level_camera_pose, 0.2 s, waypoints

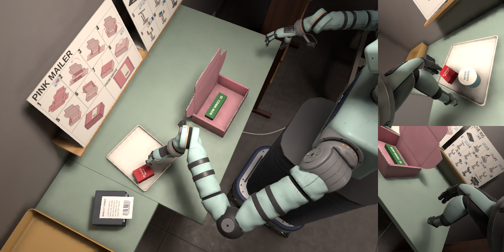R 374 1029 827, -17 98 3, -97 -18 19, 49, tips 13 8 104, 18 70 106, 3 70 105. L -92 1072 336, -2 100 0, 96 2 28, 76, tips 12 5 104, 18 -84 105, 4 -84 105. Base. Camera 1178, 1 92 40, 100 -1 0
R593757457483598503403482519049t500500500i500500500m500500500 L477768334498600500596502528076t500500500i500500500m500500500 B500500500

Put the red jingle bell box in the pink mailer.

R594757457483598503403483519050m501500501 L465769329498600500592502538081t501503500i499497500m500497500
